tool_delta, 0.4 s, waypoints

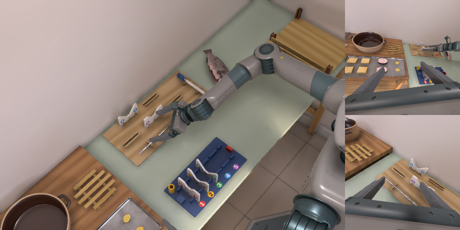R -116 1499 922, -72 68 14, 18 -2 98, 124. L -106 1308 387, -40 60 70, 66 -35 67, 128. Base. Camera 1619, -3 84 55, 100 3 0

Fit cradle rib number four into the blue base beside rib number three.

R579565588456502541500 L500500500500500500500 B500500500
